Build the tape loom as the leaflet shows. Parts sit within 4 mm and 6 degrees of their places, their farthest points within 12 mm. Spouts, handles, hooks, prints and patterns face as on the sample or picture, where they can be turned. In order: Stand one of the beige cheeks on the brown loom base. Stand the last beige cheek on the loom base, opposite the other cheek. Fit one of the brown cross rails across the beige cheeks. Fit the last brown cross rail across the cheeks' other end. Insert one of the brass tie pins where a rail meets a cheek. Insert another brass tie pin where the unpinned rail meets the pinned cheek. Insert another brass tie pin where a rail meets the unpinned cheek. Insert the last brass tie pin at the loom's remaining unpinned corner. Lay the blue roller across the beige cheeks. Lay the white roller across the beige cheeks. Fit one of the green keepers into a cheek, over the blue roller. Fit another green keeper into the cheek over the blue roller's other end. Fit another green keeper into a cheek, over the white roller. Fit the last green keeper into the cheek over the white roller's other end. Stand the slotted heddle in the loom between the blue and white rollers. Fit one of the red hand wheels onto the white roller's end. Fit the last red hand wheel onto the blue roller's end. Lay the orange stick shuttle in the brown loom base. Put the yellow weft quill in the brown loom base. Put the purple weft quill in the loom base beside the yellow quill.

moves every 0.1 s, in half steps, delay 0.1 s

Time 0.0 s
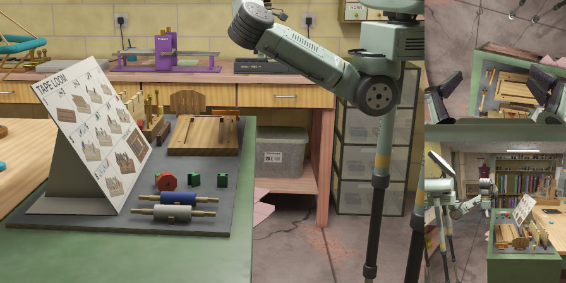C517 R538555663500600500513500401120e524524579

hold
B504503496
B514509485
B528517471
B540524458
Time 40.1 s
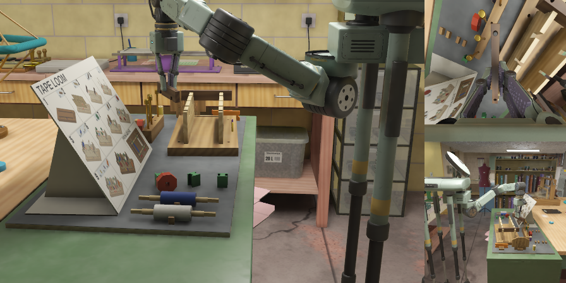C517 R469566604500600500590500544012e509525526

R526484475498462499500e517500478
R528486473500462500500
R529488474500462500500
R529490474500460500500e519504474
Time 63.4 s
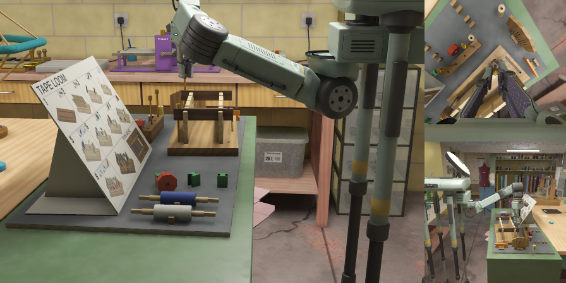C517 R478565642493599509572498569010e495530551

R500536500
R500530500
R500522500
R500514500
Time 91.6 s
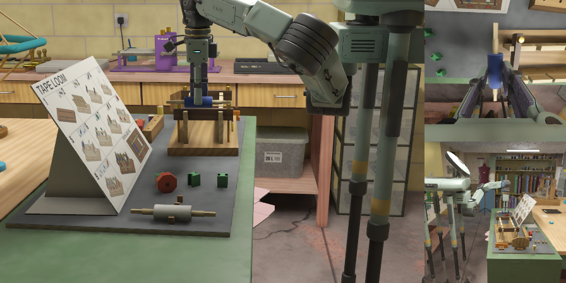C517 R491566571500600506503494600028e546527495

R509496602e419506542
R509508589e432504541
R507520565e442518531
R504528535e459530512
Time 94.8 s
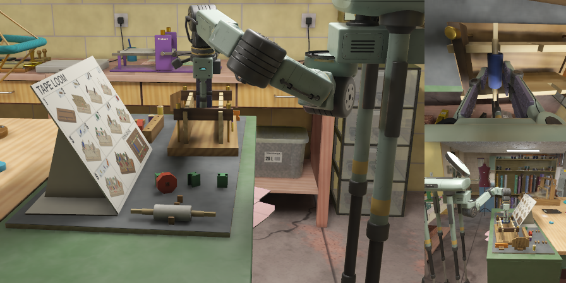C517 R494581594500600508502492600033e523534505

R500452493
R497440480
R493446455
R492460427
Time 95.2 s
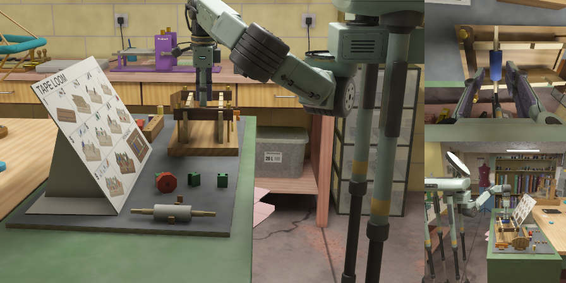C517 R494571592500600509502491600042e525531505

R492478407498502499500
R490492396496502499497
R488504392496502499500e569514457
R488510392497502500500e580508460
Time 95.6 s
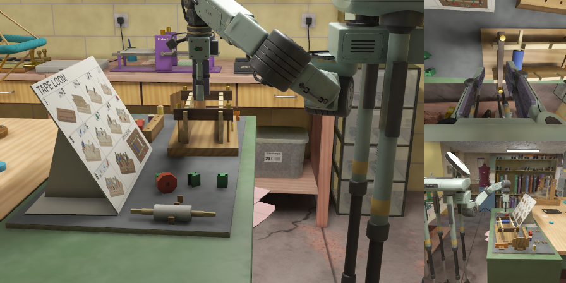C517 R492566574500600508503492600041e535535496

R488516392497502500500e584498468
R489520394496502499500e575498476
R489520394494502501500e573492482
R489520394e562504484
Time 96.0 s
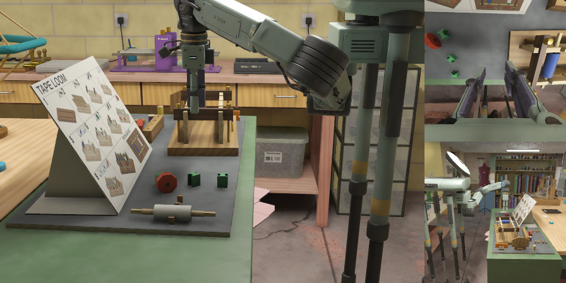C517 R489569551500600506504494600039e552536489

R490520390497502500500e554514485
R490522393497502500500e550500493
R487522393496502499500e544498495
R489520394494502501500e530512493
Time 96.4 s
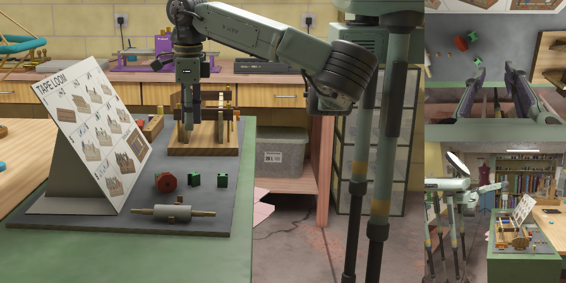C517 R487573528500600505506495600039e565537486

R489520394e522522491
R488522392497502500500e522504497
R489522394497502500500e520488503
R489522394494502501500
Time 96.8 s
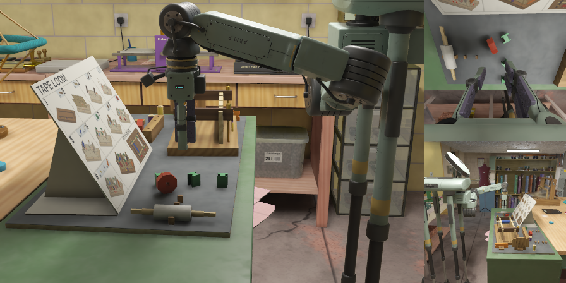C517 R485578505500600503507497600039e570540485

R488524396
R487530403497502500500
R489536414
R491540436
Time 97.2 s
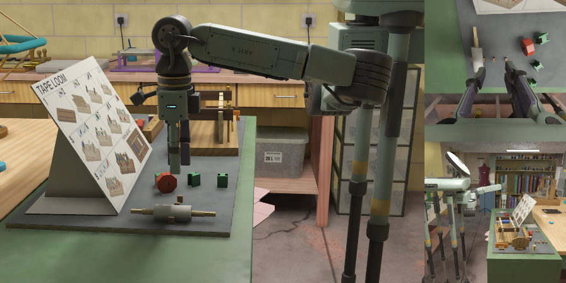C517 R483583483501600501508498600039e571541484

R494540461
R496534482
R498524493
R498514499
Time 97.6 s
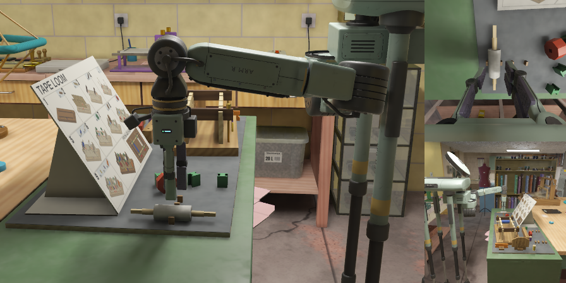C517 R482591473501600501509499600039e570546483

hold
hold
hold
R499510502499500502500
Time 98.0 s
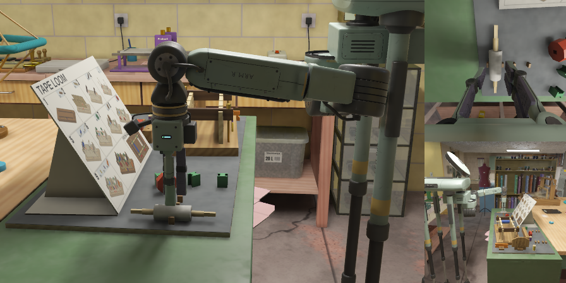C517 R482593473500600501509499600039e570547483

R499520502
R500528500
R500530500
R500524500
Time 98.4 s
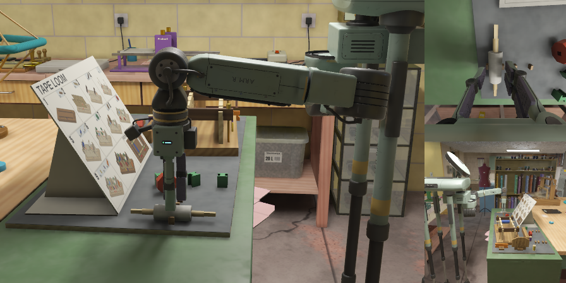C517 R482596473500600500509500600039e571548482

R500516500
hold
hold
R500504500498500499481
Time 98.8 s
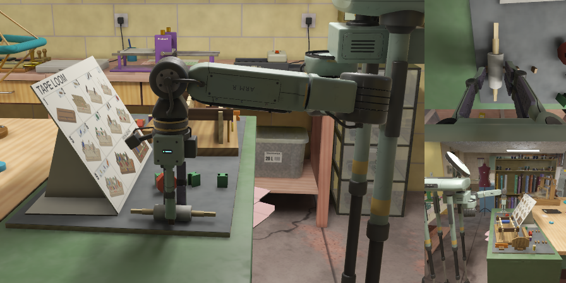C517 R482600473499600500509500600039e571550482

hold
hold
hold
hold
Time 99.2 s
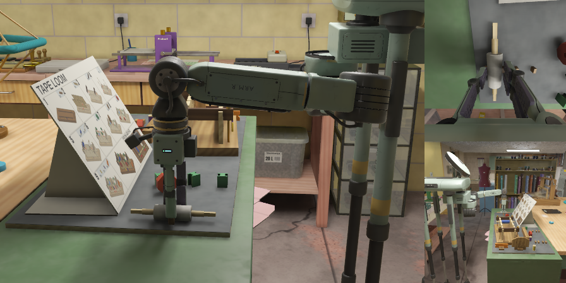C517 R482600473500600499509501600030e571550482

hold
hold
hold
R498502499
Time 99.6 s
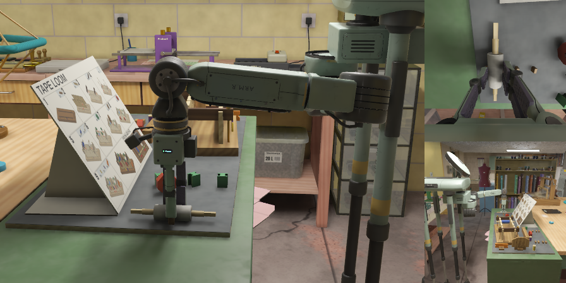C517 R482600473500600500509500600029e571550482

R498490499
R499474502
R501454516
R504442535
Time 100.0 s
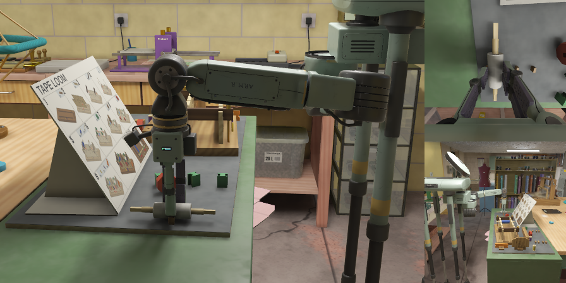C517 R481597473500600499509501600028e571549482

R505442564
R507450588503500500500
R509460602
R508468606503498500500
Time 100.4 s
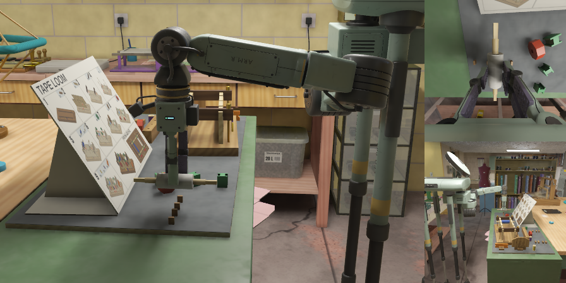C517 R482586485500600499509501600028e571542484

R510472607503498500500
R510474607506498499500
R509472609
R508474610
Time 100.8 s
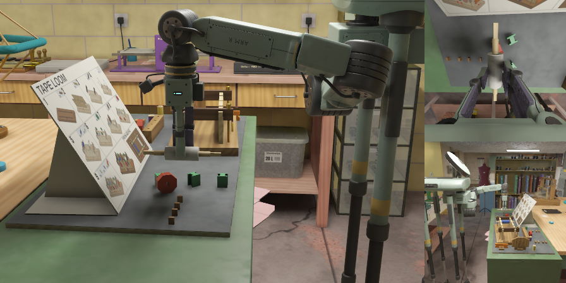C517 R485579508500600501507499600028e571536486

R509474612503498500500
R509474609e465476514
R509472609504498498500e450498507
R508474610506498499500e444498511
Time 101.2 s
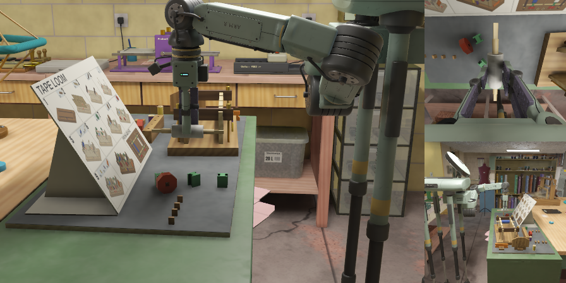C517 R486574531500600501506499600028e565530489

R509474609e438500513
R510474607e433494520
R509474609503498500500e434482528
R507474608e440470537
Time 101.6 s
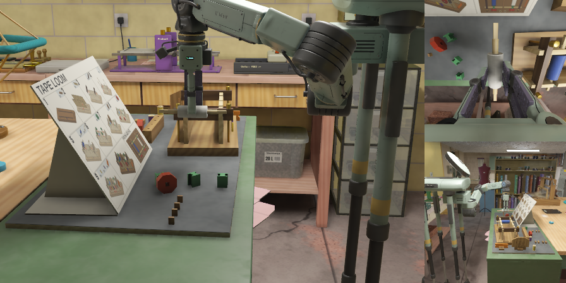C517 R488568554500600503506497600028e552530492

R509472609503498500500e427482541
R509472612e421486546
R509476609503498500500e415496551
R508478610504498501500e419492559
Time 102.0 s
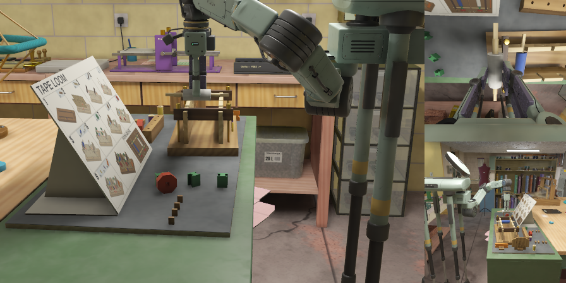C517 R490562577500600504504496600028e537525501

R508480610e417498565
R510484610503500500500e423492573
R509490609503500500500e423504577
R509498609503498500500e430504580
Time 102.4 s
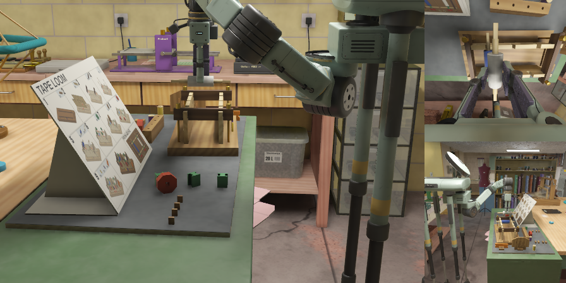C517 R492558601500600506503494600028e519523515

R509510602503498500500e433516580
R509522592e445516571
R505540574
R503552552
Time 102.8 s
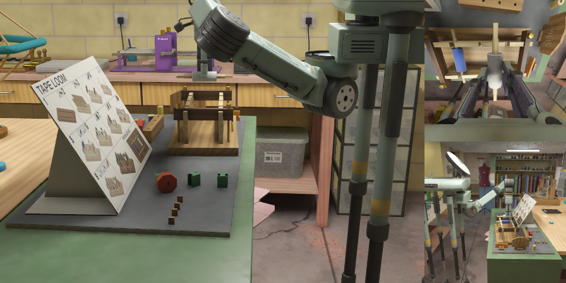C517 R494560622500600507502493600028e505525532

R501550528
R498540509
R500526500503500500500
R500514497
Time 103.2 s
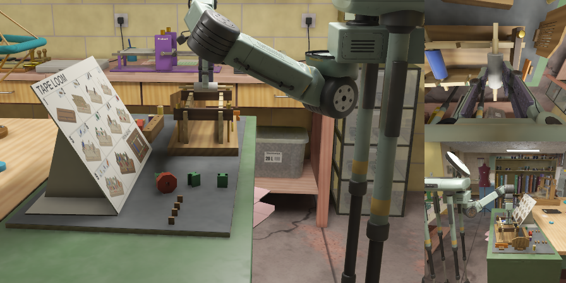C517 R494570630500600507502493600028e501527537

R498506499
hold
R500500500
hold
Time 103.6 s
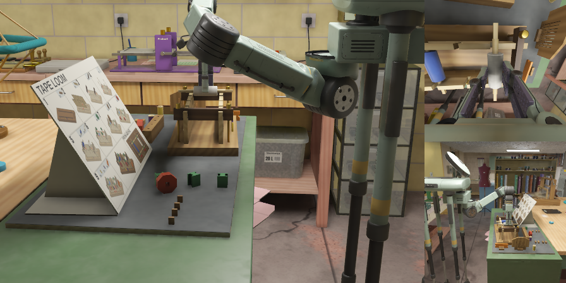C517 R494572630500600508502492600028e501528537

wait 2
R500504500
R500506500
R500508497500498500500
R500510497
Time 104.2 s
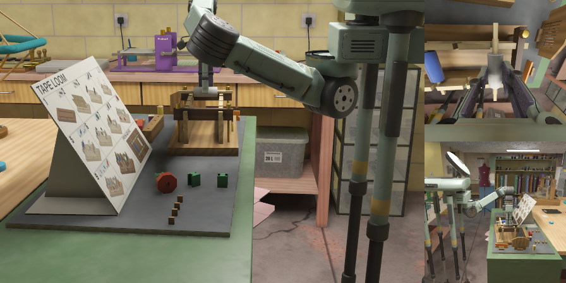C517 R494573630500600508502492600028e501529536

R500512500
R500514500
R500516500
R500516500
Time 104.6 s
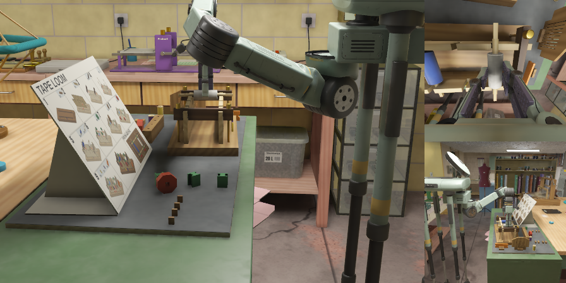C517 R494575629500600508501492600028e500529536

R500520500
R500522500
R500520500
R500516500
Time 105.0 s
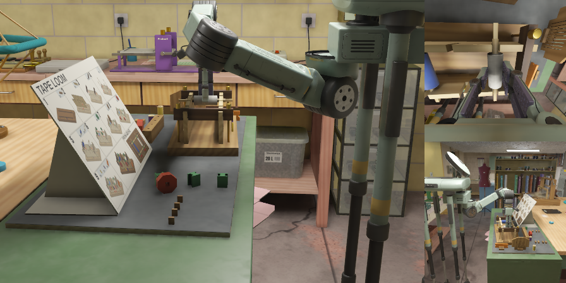C517 R494580629500600508501492600028e500531535

hold
hold
hold
R500502500500500500513
R500498500
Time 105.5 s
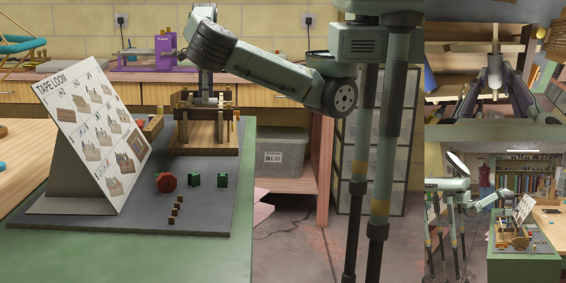C517 R494581629500600508501492600028e500532535

R500488500
R501470498
R500452493500502500500
R497438480500504500500e510486493
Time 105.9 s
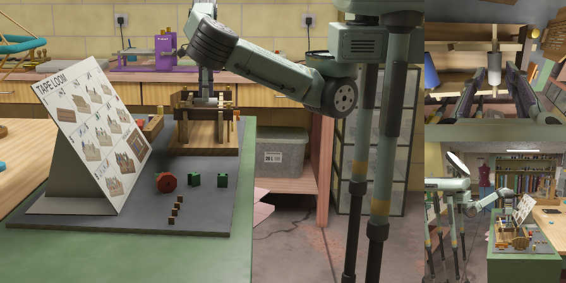C517 R494577629500600508501492600042e500531535

R489440457499510502500e515498474
R484454431499518502500
R480470410497524500500
R479482397497530500500
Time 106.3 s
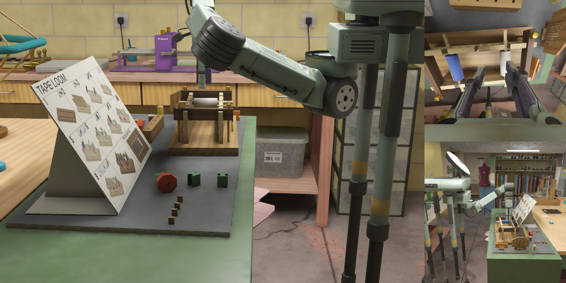C517 R492565618500600508511492599042e504530530

R479494394497532500500e539526427
R477500393497532500500e551518425
R477504393496532502500e560508430
R479508394496532502500e565504436
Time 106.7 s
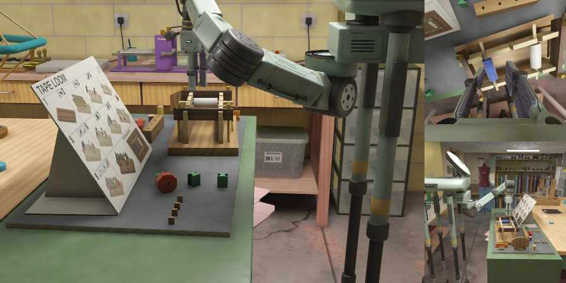C517 R487564596501600507533493594042e512535514

R479510394496532502500e571498441
R478512396497532500500e571494448
R478512396497532500500e569494454
R476512395496532502500e570492460
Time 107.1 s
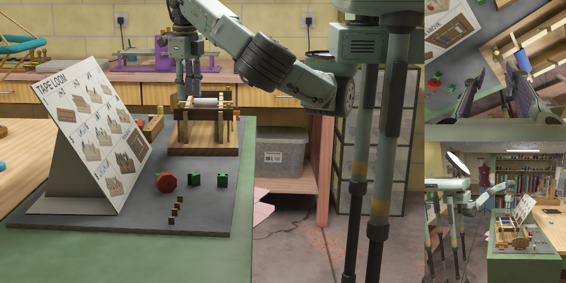C517 R483566573501600505555495584042e527536501

R477514393496532502500e562500467
R478516396496532502500e559500471
R478520396497534500500e552508474
R478524396496532502500e550502480
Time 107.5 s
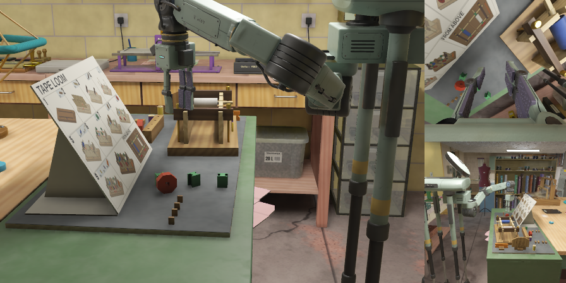C517 R478569551501600503573497569042e541536493

R478530399498532503500e543512479
R480534403498532503500e538510483
R480544410496530502500e532510487
R481554418496526502500e525520486
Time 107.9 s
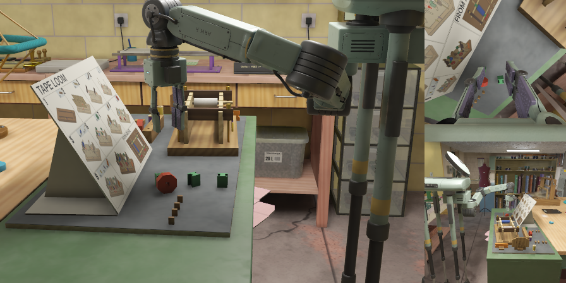C517 R474576530501600501587499550042e550538489

R487560438497520500500
R491560458499512502500
R495552476
R497540490
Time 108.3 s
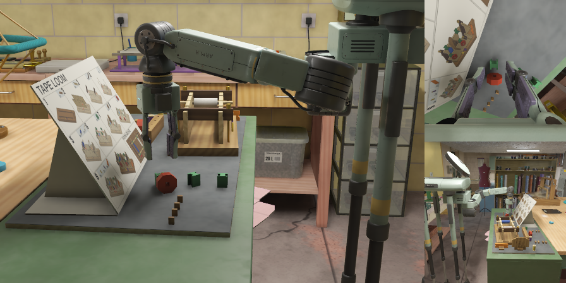C517 R471588517500600500592500539042e554544486

R498524499
R500514500
hold
hold
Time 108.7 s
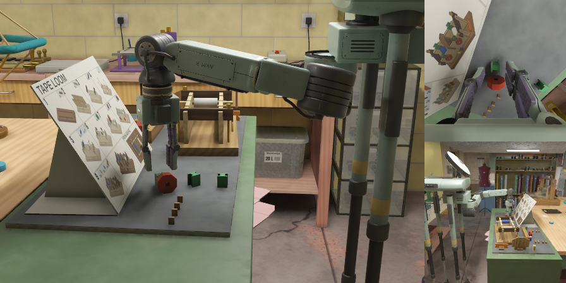C517 R471593517500600500592500539042e554547485

hold
R500508503
R500518503
R499526502
R499528502
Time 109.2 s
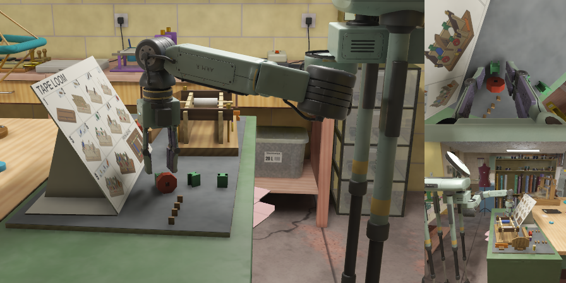C517 R471596517499600500592501539042e554548485

R500522500
R500514500
R500508500
hold
